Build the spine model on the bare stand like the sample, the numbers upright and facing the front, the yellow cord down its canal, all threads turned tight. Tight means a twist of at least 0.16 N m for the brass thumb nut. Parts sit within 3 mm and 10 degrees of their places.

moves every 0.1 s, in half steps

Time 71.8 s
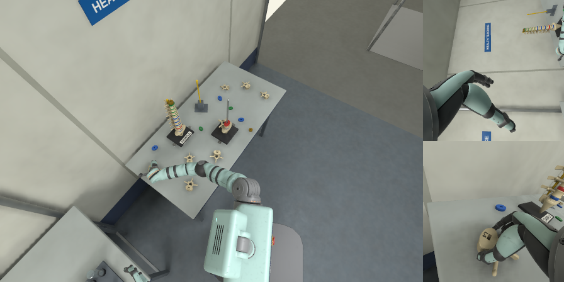C563 R387835370458591503508500600036t513506605i513572605m505536562e477781348 L439674225420556520506542409081t513510603i518411604m503410605e465704140

R500504500t500503500i500495500
R502498499t500503500i500495500
Rt500504500i500495500
hold
R503496501t501510499i501491499m500500498
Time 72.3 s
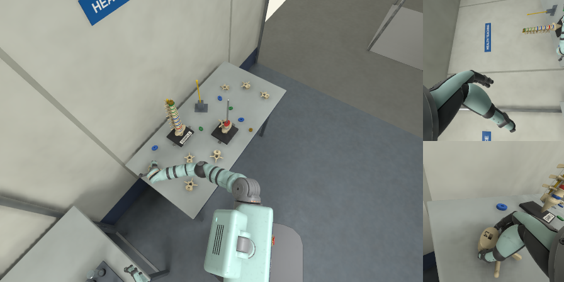C563 R386836370458591504508500600031t512508605i512567606m505536562e477781347 L439674225420556520506542409081t513510603i518411604m503410605e465704140

Rt502516498i502485497m500500497
Rt501516498i502484497
Rt501518498i502482497m500500497
Rm500500497
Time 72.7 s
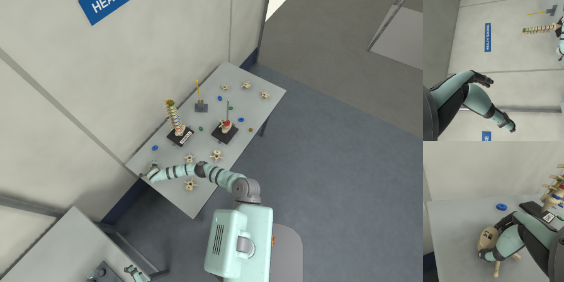C563 R386836370458591504508500600029t513510605i513566605m505536559e477781347 L439674225420556520506542409081t513510603i518411604m503410605e465704140

hold
R503494501m500500497
R503482501e496490505
R506466498500496500500e504488517
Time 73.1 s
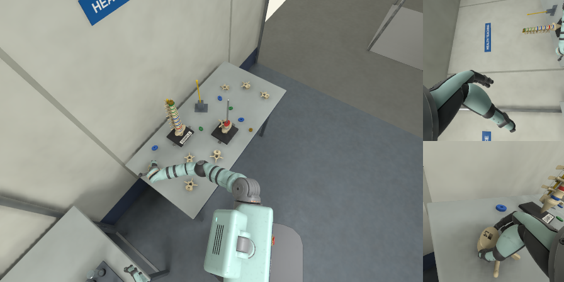C563 R386834370458591503508500600029t513510605i513566605m505537556e477781348 L439674225420556520506542409081t513510603i518411604m503410605e465704140

R516442499501486497500m500500498e525488539
R529422499499476496500e543484558
R540402499499464496500e557474572
R548388496501454494500m500501499e563460578
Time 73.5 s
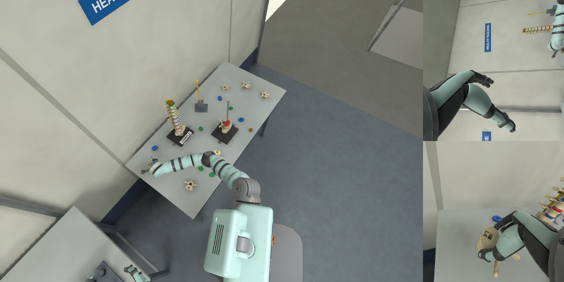C563 R393816369460592495486500599029t513510605i513566605m505537554e486777361 L439674225420556521506542409081t513510603i518411604m503410605e465704139

R554384490500448493500e563448570
R555384484500446493500e559440561
R554384480502446492500e554434553
R555388477502446492500e548432545
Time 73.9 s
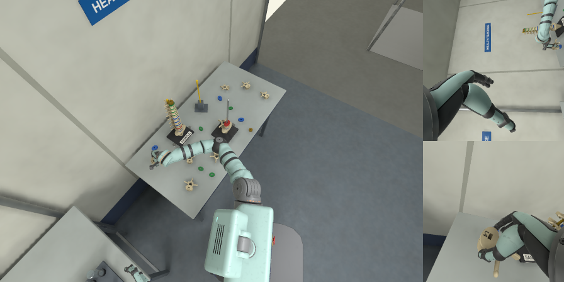C563 R405792365470594483449500586029t513510605i513566605m505537553e500764375 L439674225420556520506542409081t513510603i518411604m503410605e465704139

R553388475503448493500
R552386474503448493500
R553384468503448493500
R553386464504448495500
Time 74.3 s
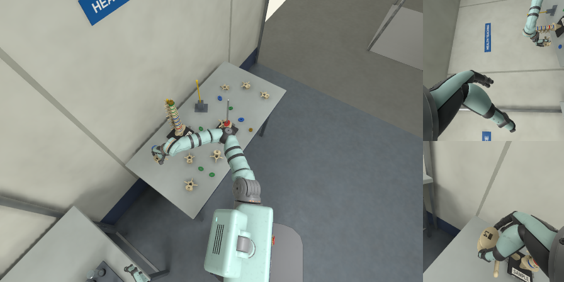C563 R417768359482596476420500561029t513510605i513566605m505537553e509749382 L439674225420556520506542409081t513510603i518411604m503410605e465704140

R551388462504448495500
R550388460504448495500
R549392459505452497500
R546400458505456497500e496468498
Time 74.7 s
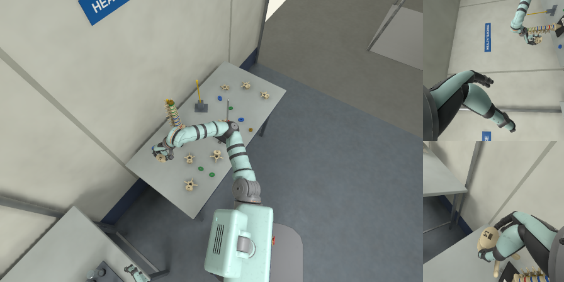C563 R428746351494597476404501528029t513510605i513566605m505537553e514737383 L439674225420556520506542409081t513510603i518411604m503410605e465704140

R540414463503462498500
R532430468503468498500
R523448477502478499500
R515464483500486500500
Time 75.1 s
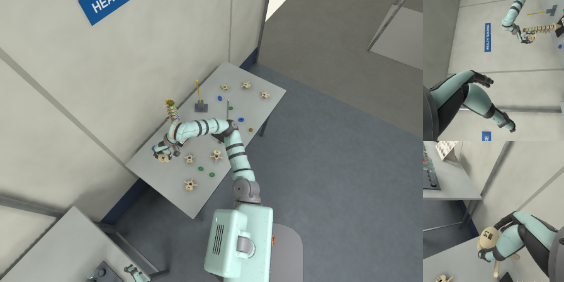C563 R434733345500598478400501508029t513510605i513566605m505537553e512731382 L439674225420556520506542409081t513510603i518411604m503410605e465704140

R510480490500492500500
R505492497
hold
hold
Rt502518498i501483497m500500499
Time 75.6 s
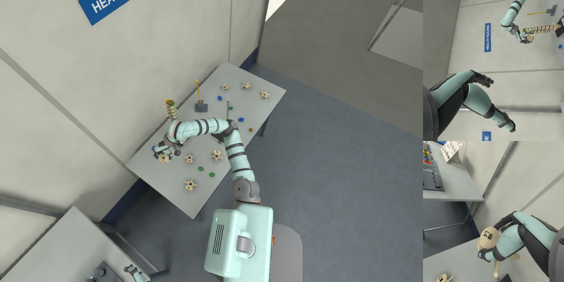C563 R434732344500598478400502505029t513510605i513566605m505537553e511730381 L439674225420556520506542409081t513510603i518411604m503410605e465704140

B499497500
B497492500
B495485500
B493479500
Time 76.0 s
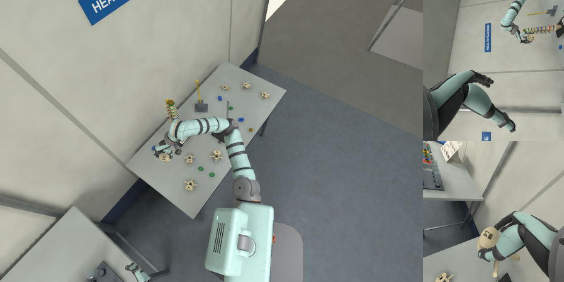C563 R435731346501598478400502506029t513510605i513566605m505537552e513730385 L440674226420556521506542409081t513510603i518411604m503410605e467704143

B491473500
B489468500
B487463500
B486458500
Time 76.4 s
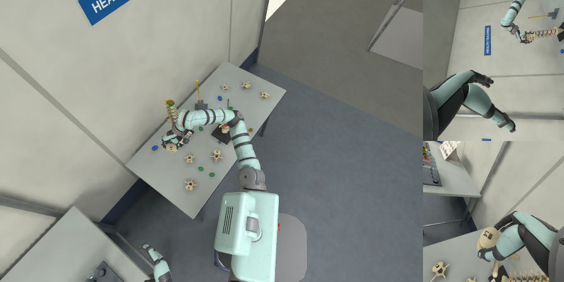C563 R443732359500598478400502506029t513510605i513566605m505537552e521730397 L447674240420556521506542409081t513510603i518411604m503410605e474704155

B484453500
B483449500
B481445499
B480442499
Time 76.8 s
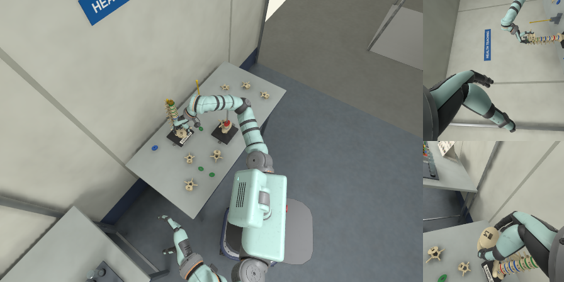C563 R455732380500598478400502506029t513510605i513566605m505537552e532730417 L459674260420556521506542409081t513510603i518411604m503410605e485704176

B479438500
B478436500
B478434500
B478433500
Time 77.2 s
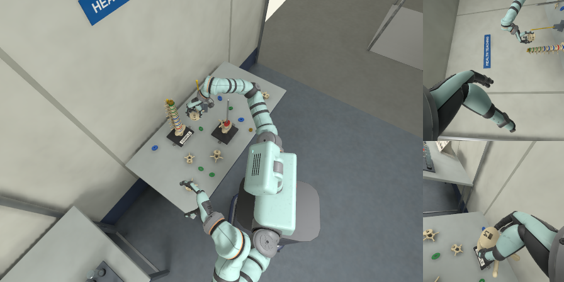C563 R468732402500598478400502506029t513510605i513566605m505537552e547730443 L472674283420556521506542409081t513510603i518411604m503410605e500704202

B477432500
B476432500
Rt500518497 B476432500
B477432499
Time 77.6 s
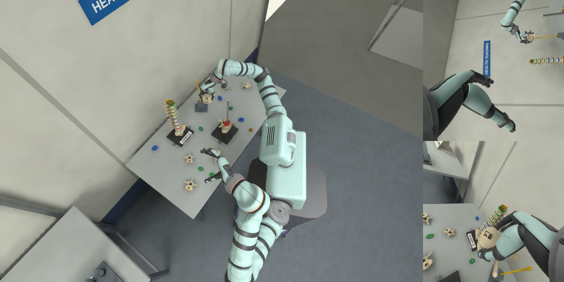C563 R485732433500598478400502506029t513510605i513566605m505537552e563730471 L490674314420556521506542409081t513510603i518411604m503410605e516704229

B478433499
B478436500
B479438500
B480441500
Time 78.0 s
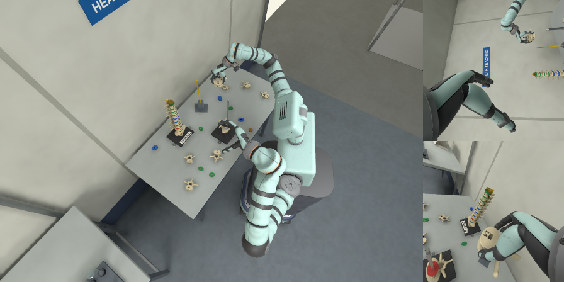C563 R500732460500597478400502506029t512510605i513566605m505537552e578730497 L505674341420556521506541409081t513510603i518411604m503410605e531704256

B481444500
B482448500
B484452500
B485456500
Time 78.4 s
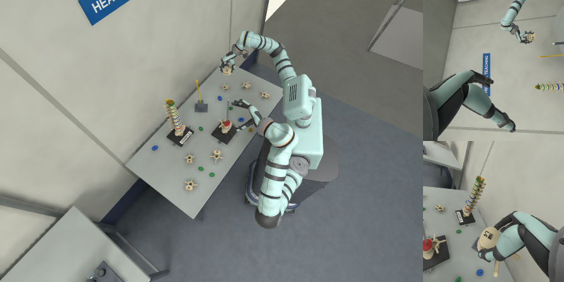C563 R513732482500598478400501506029t512510605i513566605m505537552e590730518 L517673362420556521506541409081t513510603i518411604m503410605e543704277

B487461500
B489467500
B490472500
B492478500
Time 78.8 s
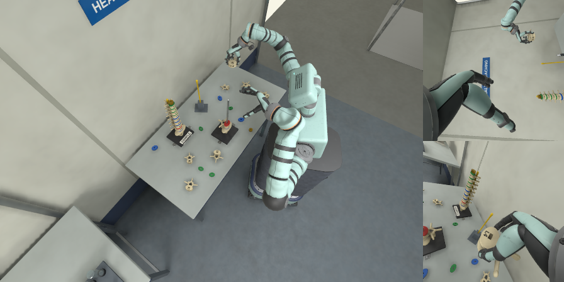C563 R520732494500597478400502506029t512510605i513566605m505537552e598730532 L524673375420556520506541409081t513510603i518411604m503410605e551705291

B495484500
B497490499
hold
hold
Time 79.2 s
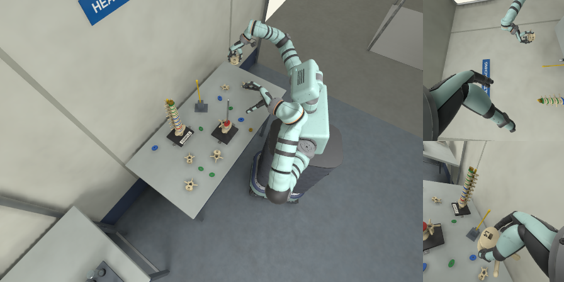C563 R523732500500597478400502506029t512510605i513566605m505537552e600730537 L527674381420556521506541409081t513510603i518411604m503410605e553705295

hold
hold
hold
hold
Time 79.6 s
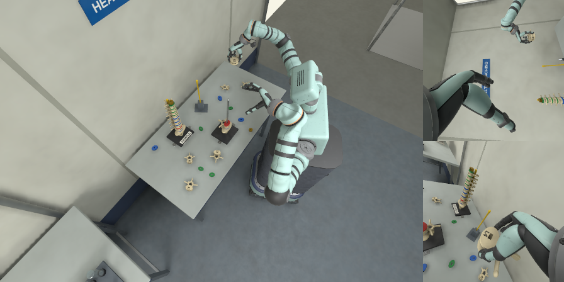C563 R523732499500598478400502506029t512510605i513566605m505537552e601730537 L527674380420556521505542409081t513510603i518411604m503410605e553704295

hold
hold
hold
R500494483498494501500
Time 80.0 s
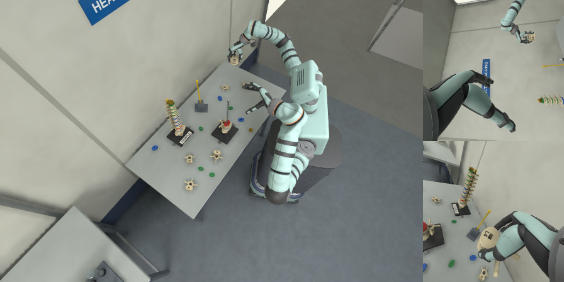C563 R523732500500598478400502506029t512510605i513566605m505537552e601730537 L527674380420556521505542409081t513510603i518411604m503410605e553704295

R499490467496486501500
R496488449494478499500
R492488432493472500500
R488488413490464500500
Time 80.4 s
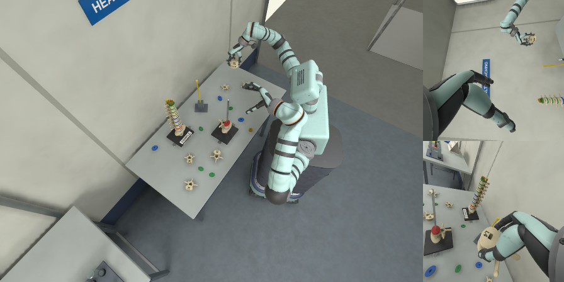C563 R522730489504597474400502490029t512510605i513566605m505537552e593732535 L527674381420556521506541409081t513510603i518411604m503410605e553704295

R485486401490456500500
R484486397490454500500e411520459
R483490395489454498500e411522452
R482494396491452497500e411516442
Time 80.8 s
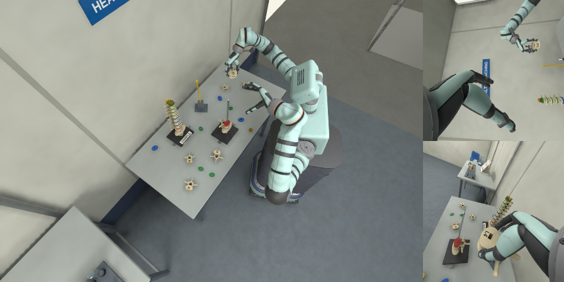C563 R518728467515594470409501458029t512510605i513566605m505537552e575735526 L527674380420556521506542409081t513510603i518411604m503410605e553704295

R480498397491452497500e417514436
R479502400492454496500e421514428
R482506408493456497500
R485514423494464499500
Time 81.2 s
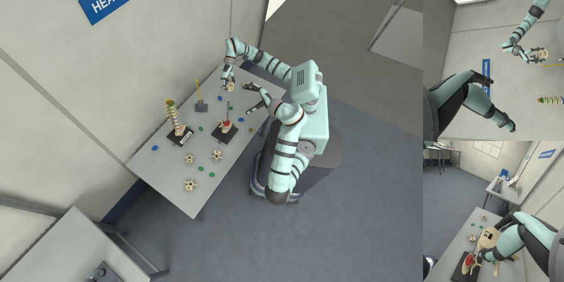C563 R515729447527592473427501431029t512510605i513566605m505537552e558737511 L527674380420556521506542409081t513510603i518411604m503410605e553704295

R489518442496472498500
R493520466497482499500
R499518484498492501500
R502510496
